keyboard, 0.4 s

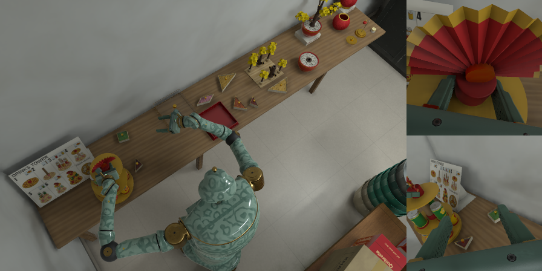R -189 1548 781, -93 37 7, 7 1 100, 70. L -483 1638 556, -35 56 75, 91 0 42, 51. Base. Camera 1942, 3 91 42, 100 -4 0

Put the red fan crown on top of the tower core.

L> x6 B 0 30 0.0
